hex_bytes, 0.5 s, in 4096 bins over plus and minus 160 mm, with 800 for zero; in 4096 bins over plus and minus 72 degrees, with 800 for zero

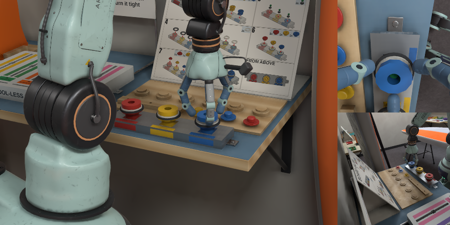R 64 516 1152, 0 100 0, -83 0 -56, 55, tips 0 -35 146, 31 18 146, -31 18 146. Camera 1431, -2 41 91, 100 4 0

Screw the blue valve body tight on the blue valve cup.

80080080080080082DB098008358007B97D680084E7D8800
